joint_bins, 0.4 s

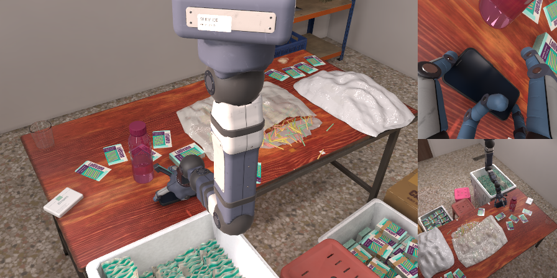R joints -34 -10 94 -1 -53 91, 298 205 13, 42 30 -86, 56 -83 -1, 148, tips 0 -78 145, 86 0 147, 1 86 146, 20 0 94. Torso joints 405. Base. Camera -668 -74 1005, 78 14 -61, 18 -98 0

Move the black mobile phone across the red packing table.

128 128 127 128 128 128 255 128 118 127 128 128 128 129 150 120 128 128 128 128 128 128 128
